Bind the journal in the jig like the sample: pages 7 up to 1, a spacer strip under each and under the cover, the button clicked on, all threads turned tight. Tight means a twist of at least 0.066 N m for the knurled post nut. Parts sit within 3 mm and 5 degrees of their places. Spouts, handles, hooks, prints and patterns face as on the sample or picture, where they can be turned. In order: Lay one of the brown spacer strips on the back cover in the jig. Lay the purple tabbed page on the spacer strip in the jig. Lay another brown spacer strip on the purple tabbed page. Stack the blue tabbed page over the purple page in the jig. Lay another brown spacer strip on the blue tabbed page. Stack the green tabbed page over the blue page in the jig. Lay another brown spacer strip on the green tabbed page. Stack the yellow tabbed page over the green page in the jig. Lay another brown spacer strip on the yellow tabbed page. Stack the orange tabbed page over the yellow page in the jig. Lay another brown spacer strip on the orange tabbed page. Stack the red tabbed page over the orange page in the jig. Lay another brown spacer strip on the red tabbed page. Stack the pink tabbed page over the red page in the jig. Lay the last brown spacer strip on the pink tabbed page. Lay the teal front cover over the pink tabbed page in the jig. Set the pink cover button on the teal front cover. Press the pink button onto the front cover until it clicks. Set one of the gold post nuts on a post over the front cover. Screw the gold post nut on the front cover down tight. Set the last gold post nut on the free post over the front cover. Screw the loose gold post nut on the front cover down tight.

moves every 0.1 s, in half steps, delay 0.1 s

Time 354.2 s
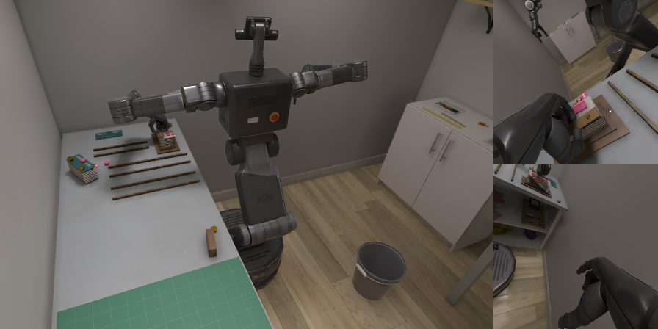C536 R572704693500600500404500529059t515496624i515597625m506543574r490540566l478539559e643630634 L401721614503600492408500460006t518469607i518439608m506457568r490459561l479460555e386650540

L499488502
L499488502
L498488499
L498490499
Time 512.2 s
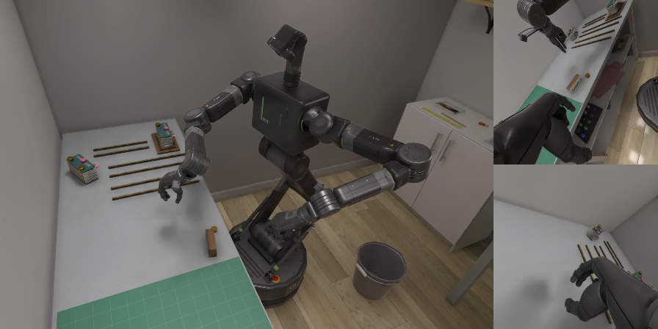C536 R451705472500600501406500533031t515524624i523570625m507569626r490540566l479539559e464660542 L554704438500600500599500484052t515499624i515407625m506456574r491460566l479461560e645632460

B457490569
B462491559
B469493549
B477496535
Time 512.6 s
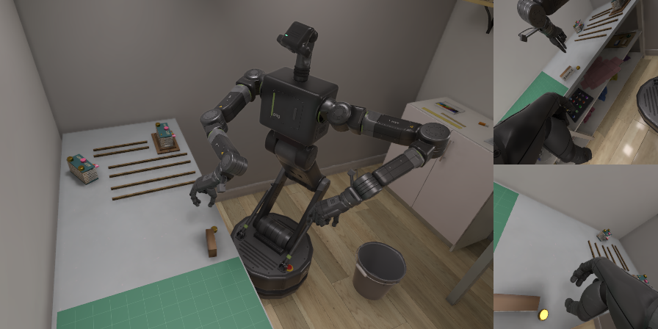C536 R478704469500600501401500516031t515524624i523570625m507569626r490540566l479539559e478660540 L586704454500600500600500502052t515499624i515407625m506456574r491460566l479461560e671632491

B487498520
hold
hold
hold
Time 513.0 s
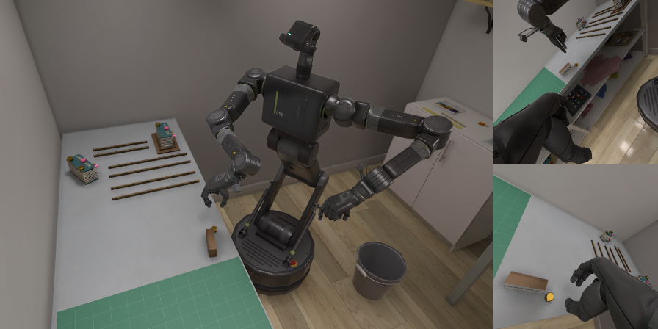C536 R483705468500600501401500512031t515524624i523570625m507569626r490540566l479539559e482660539 L591704457500600500600500505052t515499624i515407625m506456574r491460566l479461560e675632498

hold
hold
hold
hold
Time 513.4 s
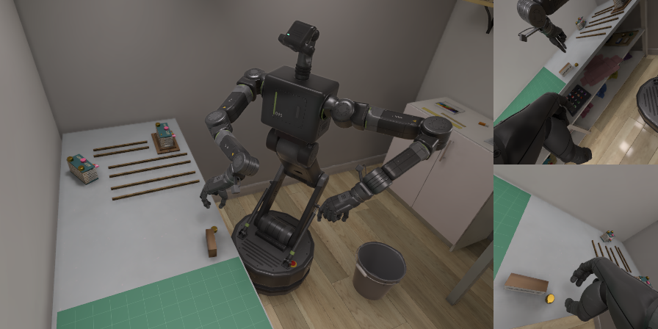C536 R483705468500600501401500512031t515524624i523570625m507569626r490540566l479539559e481660539 L591704457500600500600500505052t515499624i515407625m506456574r491460566l479461560e675632498

hold
hold
R500506500
R500516500497500501500e503500499
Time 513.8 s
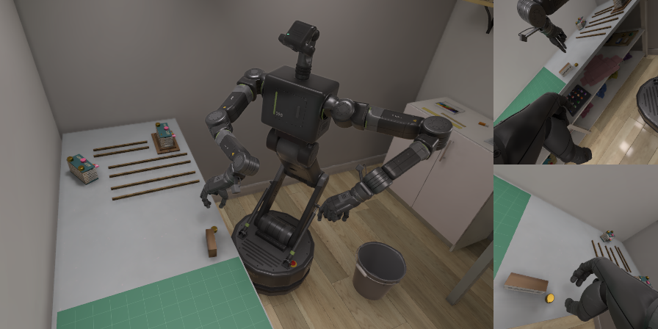C536 R483705468500600501401500512031t515524624i523570625m507569626r490540566l479539559e482661539 L591704457500600500600500505052t515499624i515407625m506456574r491460566l479461560e675632498

R499534502e499502502
R499548502e503504499
R499558502e507508499
R501554503e508504497
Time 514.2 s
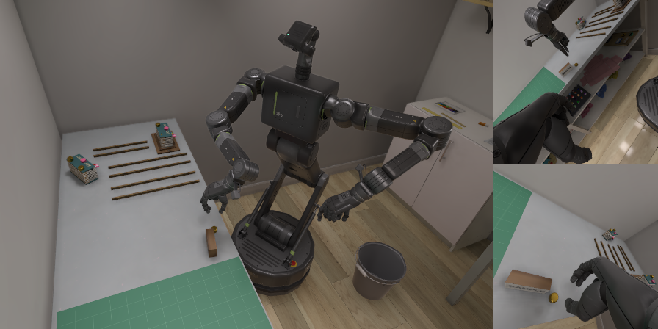C536 R483714468500600500401500512031t515524624i523570625m507569626r490540566l479539559e482661540 L591704457500600500600500505052t515499624i515407625m506456574r491460566l479461560e675632498

R498544504e508504497
R499530502e508504497
R499520502e508504497
R499514502
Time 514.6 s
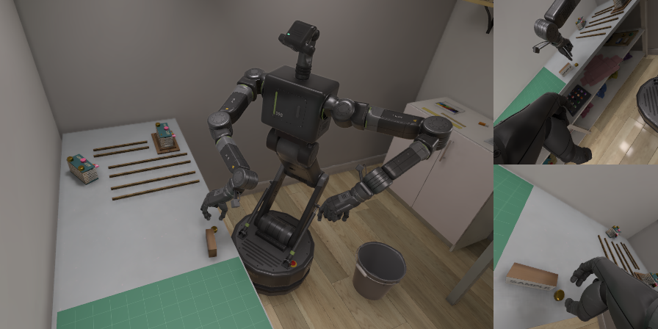C536 R483722468500600500401500512031t515524624i523570625m507569626r490540566l479539559e483662539 L591704457500600500600500505052t515499624i515407625m506456574r491460566l479461560e675632498

R498508504
R498504504
hold
R499498502
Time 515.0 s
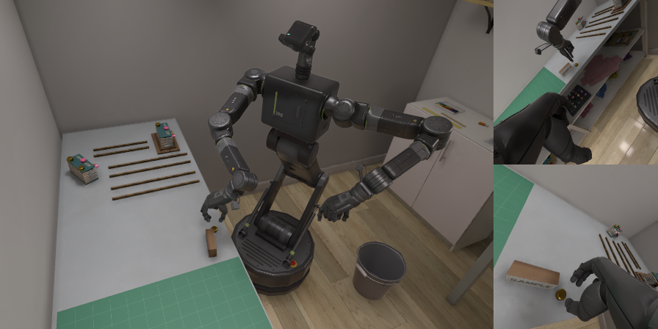C536 R483723468500600500401500512031t515524624i523570625m507569626r490540566l479539559e483663539 L591704457500600500600500505052t515499624i515407625m506456574r491460566l479461560e675632498

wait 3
R500502500t500497500i500503500m500503500
R501508498
R501518498501500498500
R500526500
R499536502
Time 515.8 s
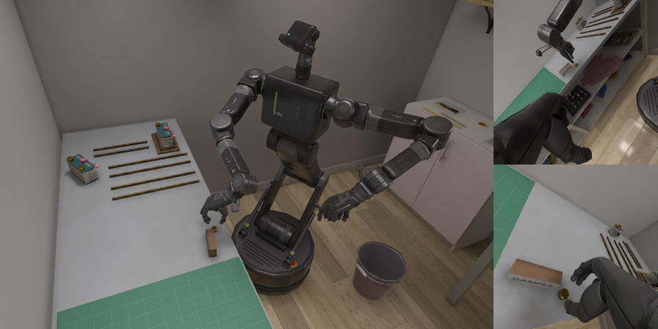C536 R483727467500600500401500512036t515521624i523573625m507572626r490540566l479539559e485665539 L591704457500600500600500505052t515499624i515407625m506456574r491460566l479461560e675632498

R499542502
R499540502
R501532503
R499522502
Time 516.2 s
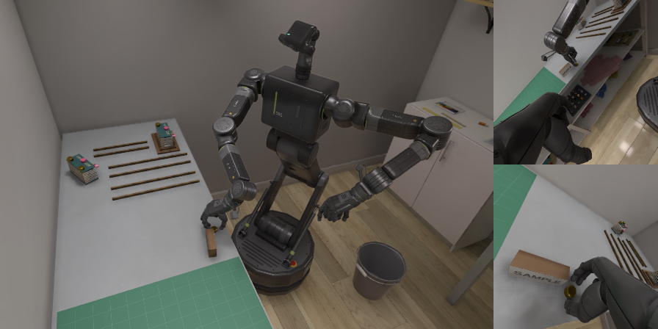C536 R483735467500600501401500512036t515521624i523573625m507572626r490540566l479539559e489669539 L591704457500600500600500505052t515499624i515407625m506456574r491460566l479461560e675632498

R499512502
R499504502
R501500503
hold
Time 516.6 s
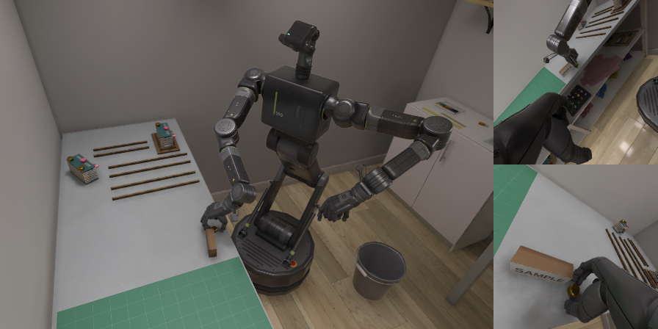C536 R483737467500600500401500512036t515521624i523573625m507572626r490540566l479539559e490670539 L591704457500600500600500505052t515499624i515407625m506456574r491460566l479461560e675632498

Rt500503500i500497500m500497500
Rt500505500i500495500m500494500
Ri500495500
Rt500504500i500494500m500494500
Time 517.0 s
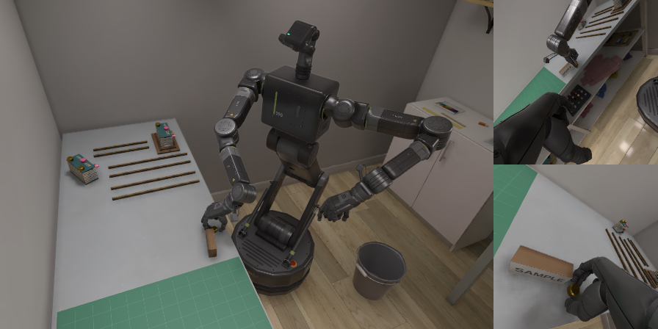C536 R483737467500600500401500512028t515525624i523569626m507568626r490540566l479539559e489670539 L591704457500600500600500505052t515499624i515407625m506456574r491460566l479461560e675632498

Rt500503501i500494500m500494500
Rt500503501i500494500m500494500
Rt500504500i500494500m500497500
Rt500500499i500494499m500500499
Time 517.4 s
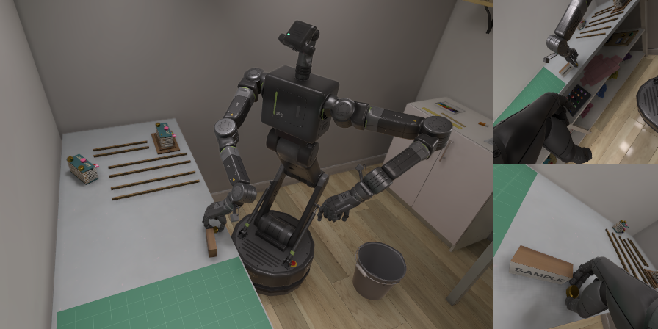C536 R483737467500600500401500512021t516527625i524563626m507563626r490540566l479539559e489669539 L591704457500600500600500505052t515499624i515407625m506456574r491460566l479461560e675632498

Ri500494499
Rt500506499i500498500m500496499
Rt501514497i499497499m499494498r500500498l500500499
Rt501519496i499495498m499492498r500500497l500500497
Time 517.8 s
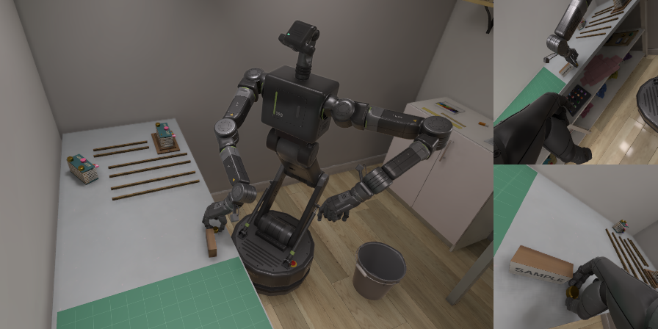C536 R483737467500600500401500512019t515528625i524561626m507563626r490540565l479539559e489670539 L591704457500600500600500505052t515499624i515407625m506456574r491460566l479461560e675632498

Ri499493498m499492497
R498494504i499493498r500500497l501500497
R496490503m500491496r500500497
R497478501t501515495l501501498
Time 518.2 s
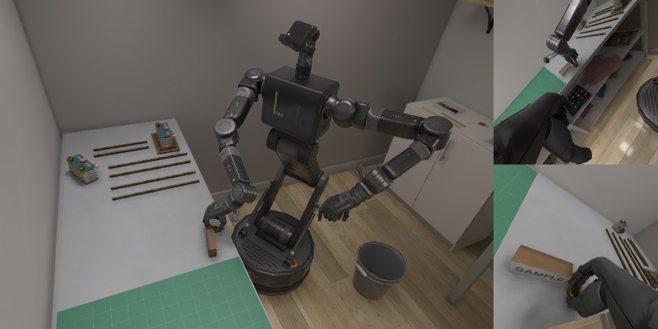C536 R483736467500600500401500512017t515530625i524561626m506563626r491540561l479539555e489669539 L591704457500600500600500505052t515499624i515407625m506456574r491460566l479461560e675632498

R499470502r500500497l500500498
R499464502
R498466504r499501497l500500498
R499472502
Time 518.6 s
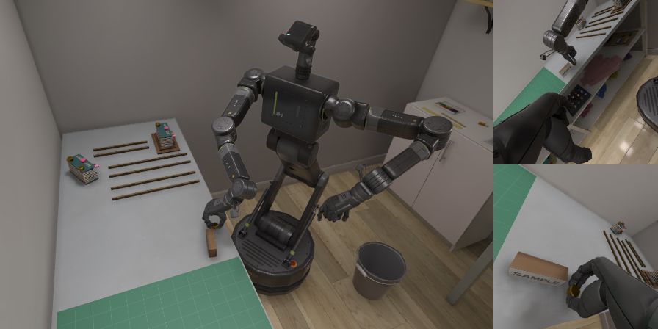C536 R483730467500600500401500512016t516530624i524560626m506562625r491540558l479540553e487667539 L591704457500600500600500505052t515499624i515407625m506456574r491460566l479461560e675632498

R499484502
R499492502t501514496r500501499l500501499
hold
hold
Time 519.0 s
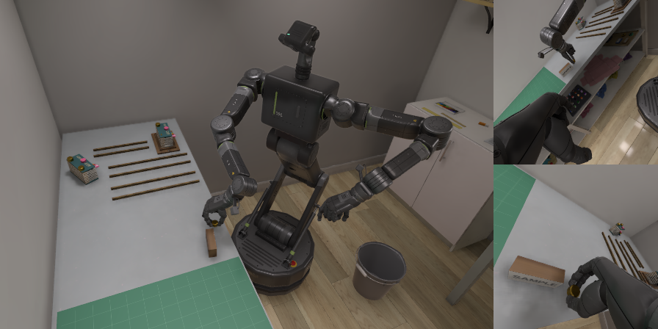C536 R483728467500600500401500512016t516530624i524560626m506562625r490541557l478541552e486666539 L591704457500600500600500505052t515499624i515407625m506456574r491460566l479461560e675632498

Rr500501499l500501499
hold
R497492507498498499500
R492480516498492499500e465488512
R480458533500480500500e431476529
R468434553500468500500e400466552
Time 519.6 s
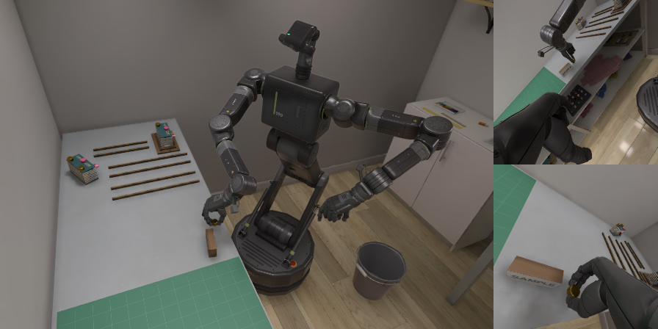C536 R482726469501600500400501508016t516530624i524560626m506562625r490542556l478542551e479664542 L591704457500600500600500505052t515499624i515407625m506456574r491460566l479461560e675632498

R455426576500456500500e378460579
R446430594500444500500
R444448604502436501500
R441468609500434500500
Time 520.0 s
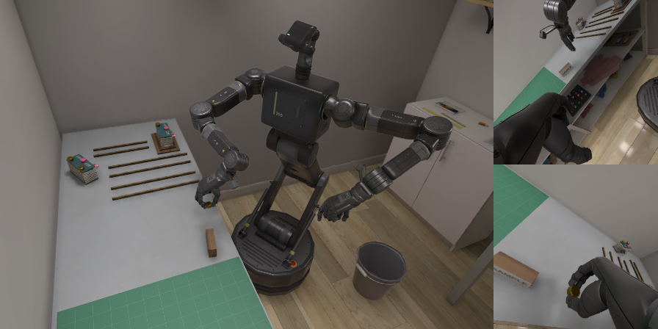C536 R473713484500600500403500476016t516530624i524560626m506562625r490542556l478542551e454656562 L591704457500600500600500505052t515499624i515407625m506456574r491460566l479461560e675632498

R439486610500432500500
R439496610500432500500e428476670
R439498610500432500500e449472677
R439498610501432498500e469470682
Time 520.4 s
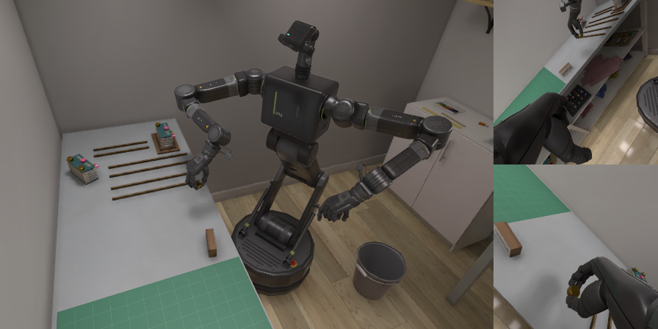C536 R461710506499600499425499433016t516530624i524560626m506562625r490542556l478542551e438651596 L591704457500600500600500505052t515499624i515407625m506456574r491460566l479461560e675632498

R438500608501432498500e490472679
R439500606500434500500e509472668
R440500602500436500500e521468647
R448498590500444500500e526472617
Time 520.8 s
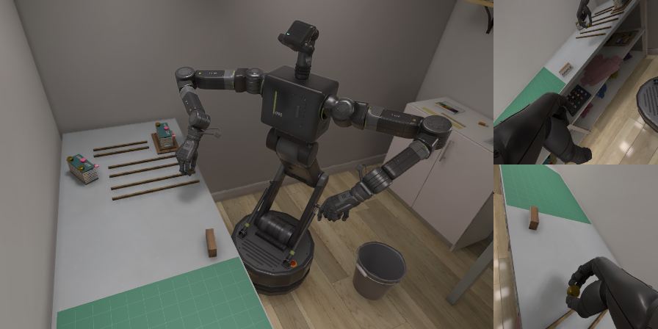C536 R449710529500600500464500407016t516530624i524560626m506562625r490542556l478542551e439646630 L591704457500600500600500505052t515499624i515407625m506456574r491460566l479461560e675632498

R451498581500448500500
R453500575500450500500
R453500575500450500500
R455498576500450500500
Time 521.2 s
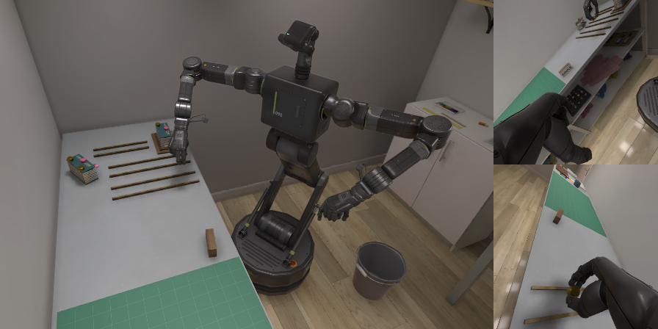C536 R439710545500600500499500400016t516530624i524560626m506562625r490542556l478542551e445643646 L591704457500600500600500505052t515499624i515407625m506456574r491460566l479461560e675632498

R453500580500448500500
R450500587500442500500
R446500594500438500500
R442498599500434500500
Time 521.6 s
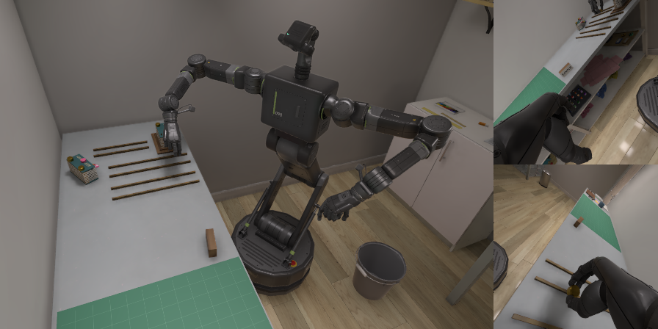C536 R429710563499600499535500406016t516530624i524560626m506562625r490542556l478542551e448643653 L591704457500600500600500505052t515499624i515407625m506456574r491460566l479461560e675632498

R439500604500430500500t500513496i498493497m500490495r499501500
R439500604500430500500
R439500604503430499500
R439500606503430499500t500515496i499494498m499492497
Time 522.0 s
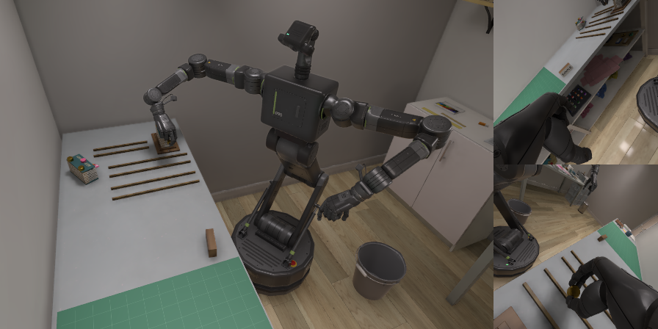C536 R417710584500600498574499433017t515529624i523559625m507561624r490543556l478542551e447643651 L591704457500600500600500505052t515499624i515407625m506456574r491460566l479461560e675632498

R445500598502436501500
R452502583502444501500
R463502564504456502500e483496470
R476506542504470500500e487498472
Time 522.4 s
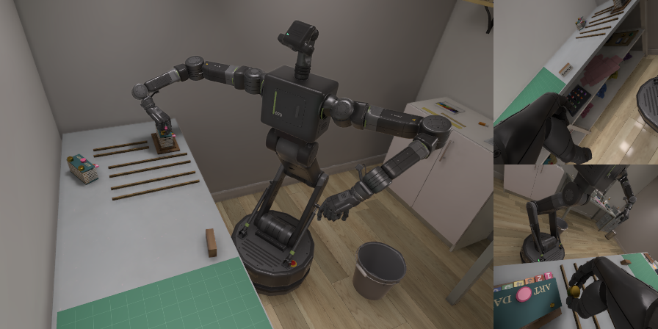C536 R407711603500600498595499468017t515529624i523559625m506562625r489543556l478542551e444644645 L591704458500600500600500505052t515499624i515407625m506456574r491460566l479461560e675632498

R485508522504482502500
R494512508
R497510501
R501508498
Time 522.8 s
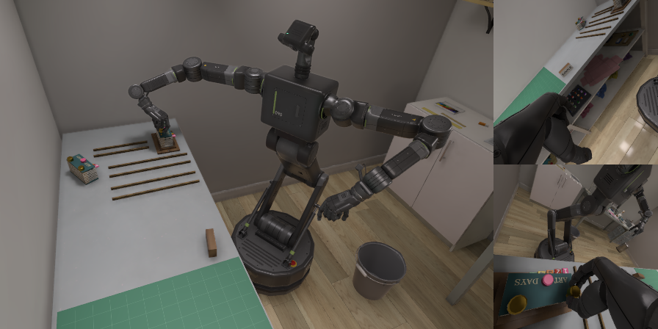C536 R404712608500600499598500479017t515529624i523560625m506562625r489543556l478542551e443644642 L591704457500600500600500505052t515499624i515407625m506456574r491460566l479461560e675632498

hold
hold
hold
hold
hold
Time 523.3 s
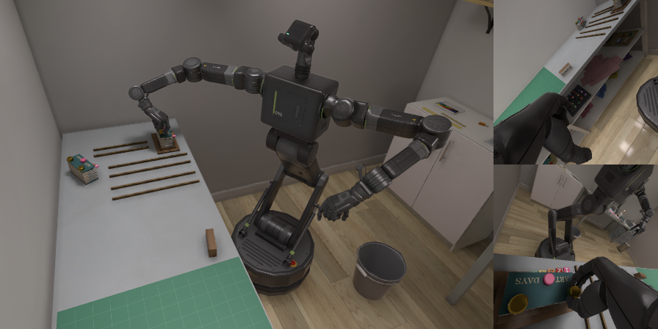C536 R404713608500600499598500479017t515529624i523560625m506562625r489543556l478542551e443644642 L591704457500600500600500505052t515499624i515407625m506456574r491460566l479461560e675632498

hold
hold
hold
R502498496t501515496m500491496
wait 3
R497498496
R495498496
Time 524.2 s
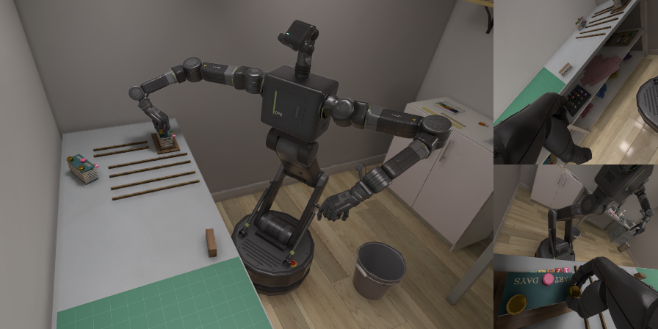C536 R404713607500600499598500479017t515529624i523559625m506562625r489543556l478542551e443644642 L591704457500600500600500505052t515499624i515407625m506456574r491460566l479461560e675632498

R495498496
R495498497
hold
hold
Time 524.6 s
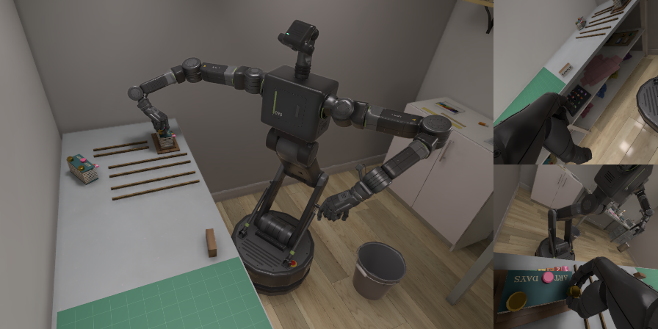C536 R403713607500600499598500479017t515529624i523559625m506562625r489543556l478542551e442645641 L591704457500600500600500505052t515499624i515407625m506456574r491460566l479461560e675632498

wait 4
R500498500
R502498501
hold
R500502500
R500504500
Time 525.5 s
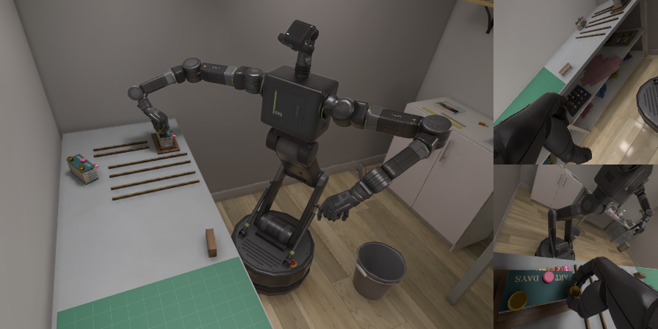C536 R403713607500600499598500479017t515529624i523559625m506562625r489543556l478542551e443645641 L591704457500600500600500505052t515499624i515407625m506456574r491460566l479461560e675632498

R501508498
R501508498
R501506498
R501504498
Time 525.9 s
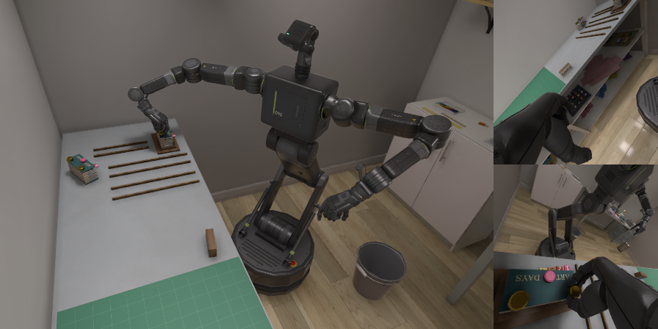C536 R403715607500600500598500479016t515529624i523559625m506562625r489543556l478542551e442645641 L591704457500600500600500505052t515499624i515407625m506456574r491460566l479461560e675632498

hold
R499500497
hold
hold
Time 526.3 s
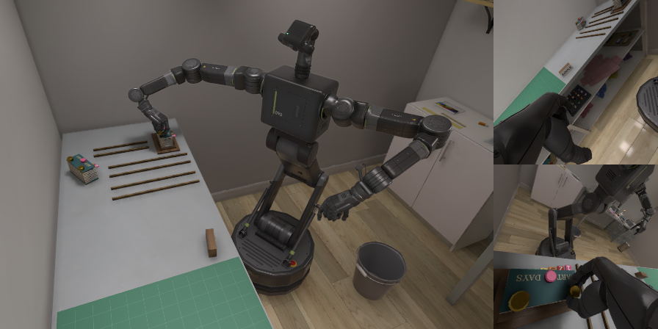C536 R403716607500600500598500479017t515529624i523560625m506562625r489543556l478542551e442645640 L591704458500600500600500505052t515499624i515407625m506456574r491460566l479461560e675632498

hold
R500498500500518500500t501514497i499495499
R500498500500540500500
R503498499500572500500t501513497m500492497
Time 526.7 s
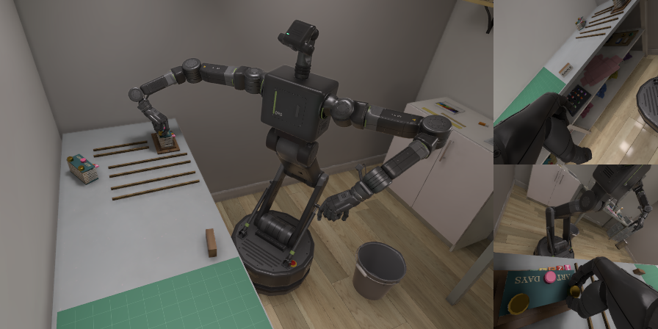C536 R403716607500600500594500467017t515529625i523560625m506562625r489543556l478542551e443645643 L591704457500600500600500505052t515499624i515407625m506456574r491460566l479461560e675632498

R503500499500596500500
R503500499498612499500t501512497
R501500498498618499500
R499500497501618498500e564482588
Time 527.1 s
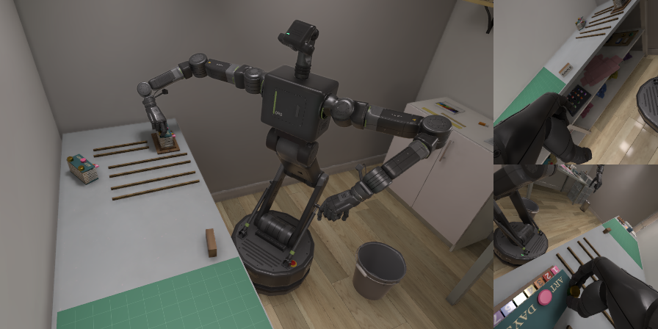C536 R404716607500600500548500412017t515529625i523560625m506562625r489543556l478542551e452642659 L591704458500600500600500505052t515499624i515407625m506456574r491460566l479461560e675632498

R499500497501616498500
R499500497500606500500
R499500497500596500500
R499500497500584500500e535472530
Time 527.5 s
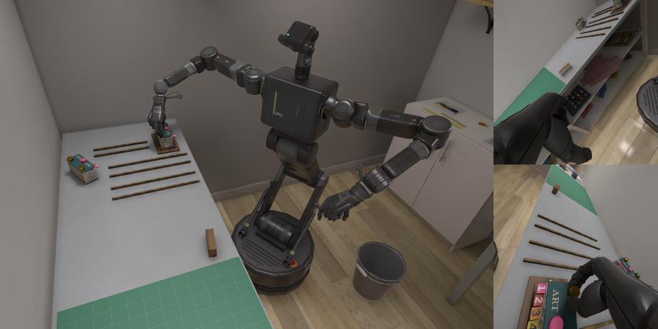C536 R404716606501600500475500403017t515529625i523560625m506562625r489543556l478542551e464637671 L591704458500600500600500505052t515499624i515407625m506456574r491460566l479461560e675632498

R499500497499566502500
R499500497499550502500
R498500499500544500500
R498500499501544498500
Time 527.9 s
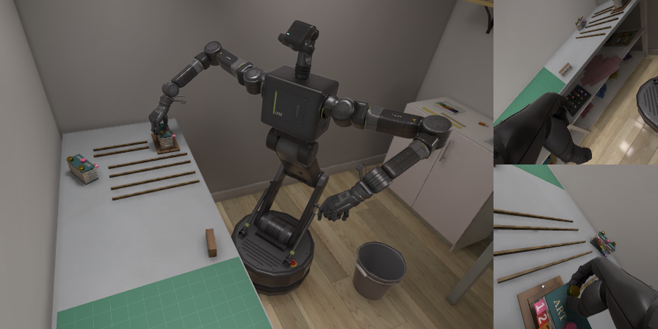C536 R403716606500600499439499421017t515529625i523560625m506562625r489543556l478542551e467631673 L591704458500600500600500505052t515499624i515407625m506456574r491460566l479461560e675632498

R499502497501544498500e494462488
R499502497500546500500
R501502498500548500500
R498500499500550500500
